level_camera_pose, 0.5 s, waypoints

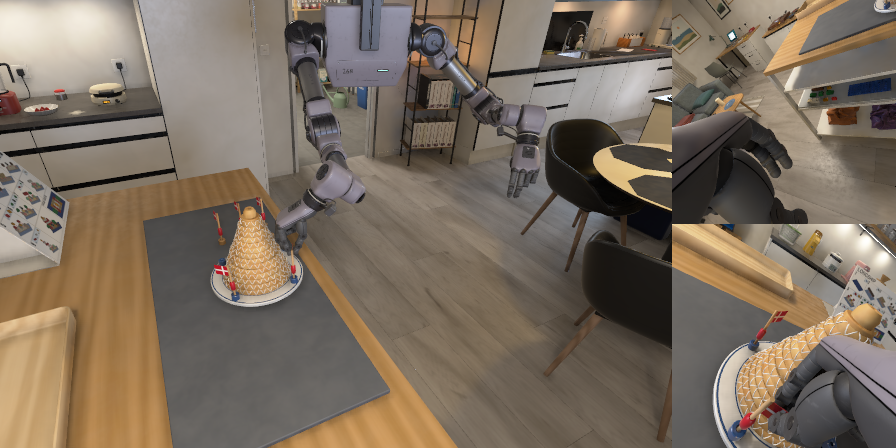R -112 610 858, -3 100 -6, -99 -3 -10, 0, tips 15 37 125, 21 52 126, 5 51 125, -12 43 55, -28 40 50. L 549 548 1099, 0 100 0, 31 0 95, 42, tips 15 -19 124, 23 -76 125, 5 -75 125, -11 -40 66, -27 -38 59. Base. Camera 1583, 0 53 85, 100 -1 0
R472653465497600494401497490000t500500500i500500500m500500500r500500500l500500500 L637637525500600500531500595042t500500500i500500500m500500500r500500500l500500500 B500500500

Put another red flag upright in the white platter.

R472653465497600494401497490023t500489500i501516501m500513500r500499505l500499504 Lm500501500l500500499
